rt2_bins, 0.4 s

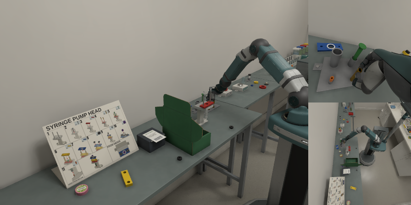R 18 -654 56, 21 -9 -97, -39 -92 0, 2, tips 18 34 106, 19 58 108, 6 44 70. Base. Camera 1136 545 763, -44 -81 -39, -87 50 -4

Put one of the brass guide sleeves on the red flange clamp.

0 135 134 177 128 128 130 255 128 128 128 128 128 128 128 128 126 128 128 128
